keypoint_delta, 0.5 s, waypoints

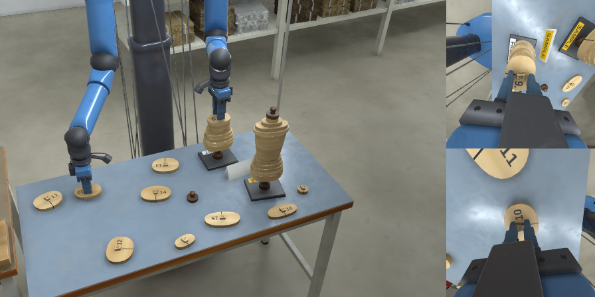R -453 1136 1207, 0 100 0, -27 0 96, 17. L 11 946 1420, 0 100 -1, 41 -1 -91, 31. Base. Camera 1166, 2 62 79, 100 -3 0

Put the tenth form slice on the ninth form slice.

R630392562497500517505500484 L666488500504500498496500504 B500500500
